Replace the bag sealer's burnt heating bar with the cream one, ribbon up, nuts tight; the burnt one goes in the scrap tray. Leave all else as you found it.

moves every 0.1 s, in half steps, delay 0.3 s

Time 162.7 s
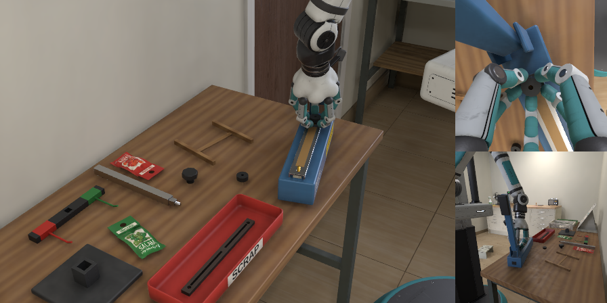C533 R548662532509595529492530405026t500480647i520494647m513517646r488517647l481494647e590512507

R502498499509598532500t500507497i491504495m495494496r504493496l509502495
R502498499509598532500t500507497i490505495m494493496r505492496l511501495
R502496499509598532500l512501494
R502496499508598530500i492504497
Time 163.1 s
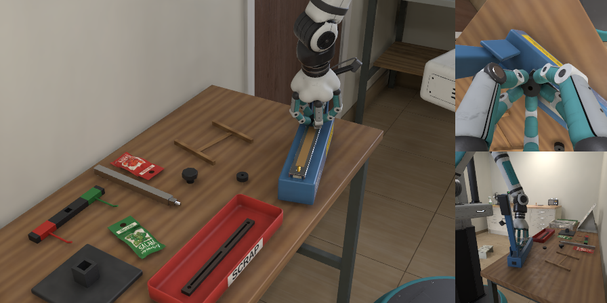C533 R548662532509595529445529422022t500481646i518493645m511515645r489516645l482495646e590512507

R502498499508598530500r506492495
R502500499510598531500
R502500499510598531500
R502498499509596532500
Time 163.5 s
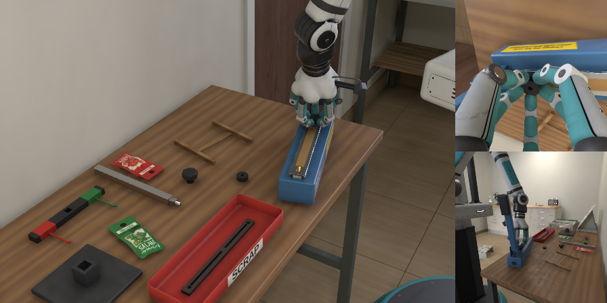C533 R548661531509595529401512492022t500482646i517494645m511515645r488516646l481495646e590512507

R501500502509596532500i493505497m494493495r508490493l513500493
R501500502510598531500
R503502501510598531500
R503502501509598532500r506494496l513499494
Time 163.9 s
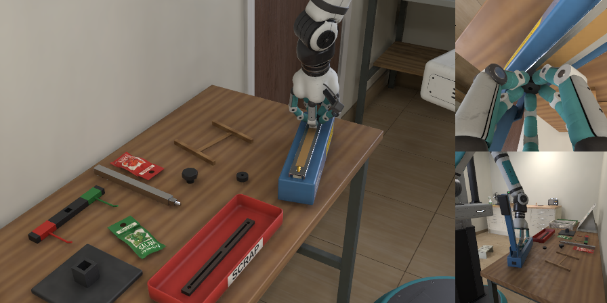C533 R548661531509595529421489561021t500483645i517494645m511515645r488515646l481495646e591512507

R503502501509598532500t500504498r505497498l512499494
R503504501509598532500
R503504501508596530500i491504495l511500495
R503504501506570522500t500502500i496502498m498497499r502498499l505499498
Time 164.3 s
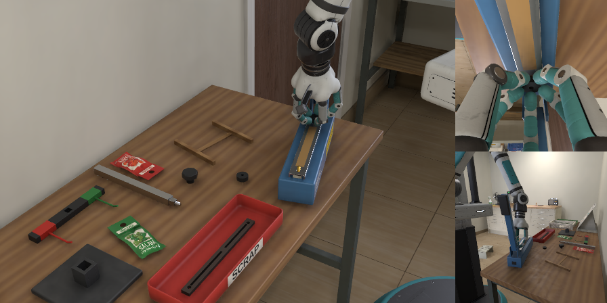C533 R548661531509595529477473594019t500483645i518494646m511515645r490513644l482495645e591512507

R501504502503532510500t500499500i500500499m501501501r499500500l499500501
R503502501i500501500m501502501l499499501
R503500501i501500499r498500500l499499500
R502498499499474494500t500499500i501500500m502503501r498501501l499498500
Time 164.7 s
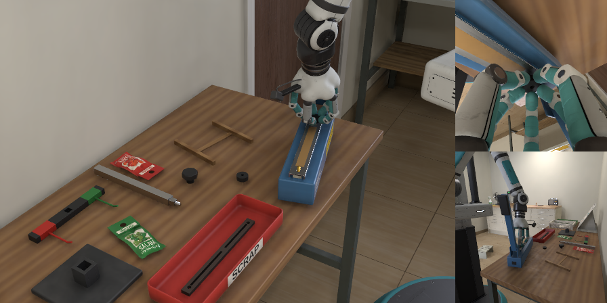C533 R548661531509595529546470583017t500483645i518493646m509513644r491514644l483496645e591512506

R501496497494434481500t500498500i502500500r497501501l498498500
R503494496492410473500t500496500i503499500m503504500r497504501l496498500
R502494499491404471500m502502500l497499500
R503498501491402471500t500496500i503499500m502502500l497499500
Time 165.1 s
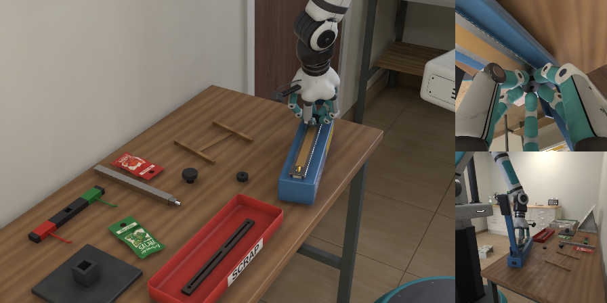C533 R548661531509595530541469586020t500482645i519493646m510515645r490514644l481496645e591512506

R503498501492402470500t500497501i503499500m502502501r498503501l498499500
R503498501492402470500t500497502m502503502r498503502l498498501
R502498499491404468500
R502498499491404468500t500498501i501500501r499502501
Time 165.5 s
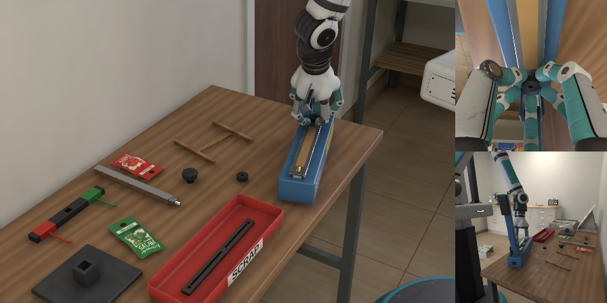C533 R547660531508595529460476588029t500477645i523492646m513518645r487518645l477494645e591511506

R502498499491402471500t500499500m501501500
R503498501491402471500
R504498500492402470500
R503498501492402470500
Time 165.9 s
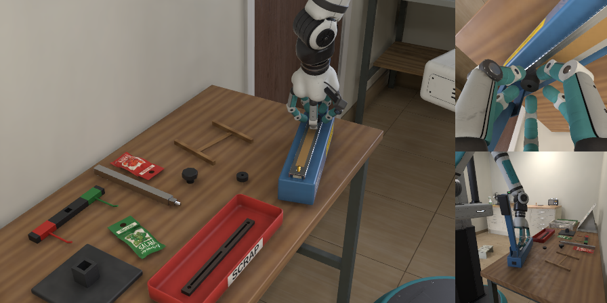C533 R547660531509595530408497538035t500474647i525492646m515521647r485520646l476492646e591511506

R502498499492404470500
R502498499492404470500
R502500499491402471500
R504502503490402469500t500503500i496501500m498497500r502497500l503501500
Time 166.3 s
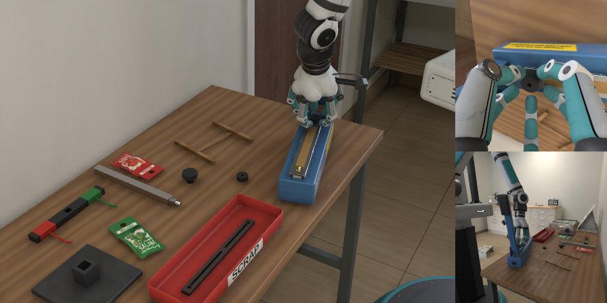C533 R548660531508595530405516474036t500474646i525492647m515521646r485521646l476492646e591511506

R505506504491400468500t500505500i495502500m497496500r503496500l504501500
R505508504494414473500i495502500l504501500
R504504503497454486500t500505500i495502500m497496500r503496500l505502500
R503500501498486497500t500502499i495501498m498497499r502497499l504501499
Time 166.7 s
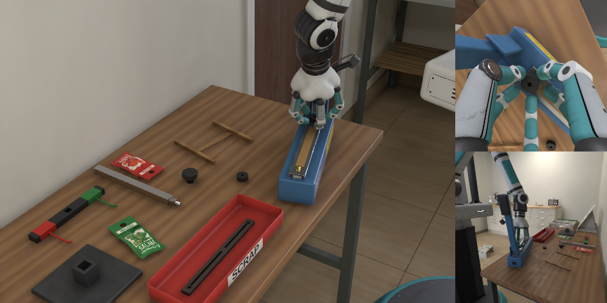C533 R548660531509595529452530417035t500475646i524492647m515521646r485520647l476492646e591511506

Rt500505497i492502495m496494496r504494496l507502496
Rt500508496i489504493m493491494r507490494l510503494
R502498499503516505500i490503494r506491494
R502498499505554518500m495492495
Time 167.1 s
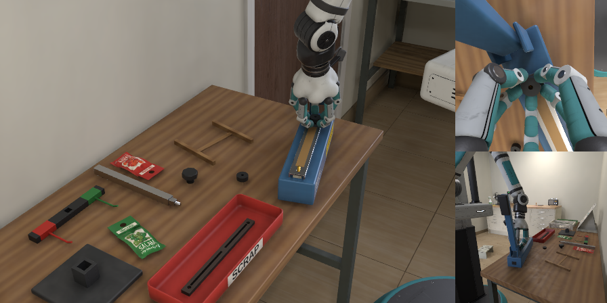C533 R548662532509595529492530405025t500479647i519494647m512517647r488516647l481494646e590512507

R502498499508584526500
R502498499508596530500t500507496
R502498499509598532500i492504496m495494496
R502496499509598532500
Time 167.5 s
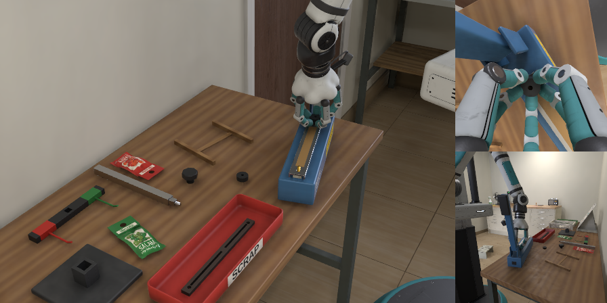C533 R548662532508595530465531411022t500480646i517494645m511515645r490515645l482494645e590512507

R502496499509598532500
R503498501509598532500i494505497r503491495l511501494
R503498501509598529500
R503498501509598529500
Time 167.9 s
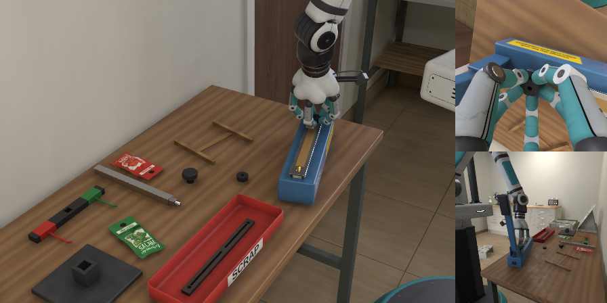C533 R548662531509595529410520462022t500480645i516493645m511514645r490516645l481495646e590512507

R503500501509596532500i495506497m494494496r503489494
R503500501509596532500
R503500501510598531500
R503500501510598531500i496505499r504488494l511500495
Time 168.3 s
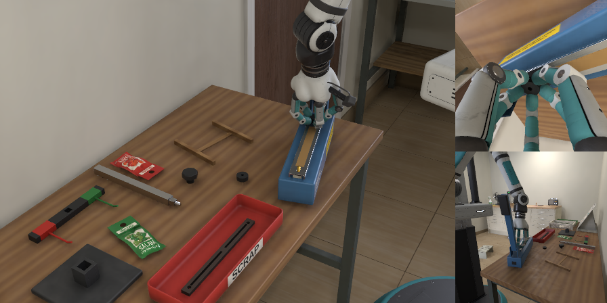C533 R548662531509595529406499534022t500481645i516494644m511515645r490516646l482495645e590512507

R503500501509598532500
R503502501509598532500t500504499i495504498m494492495r504490495
R503504501509598532500t500503499r503494497l509500496
R503504501509596532500t500504499i493504496l510500495
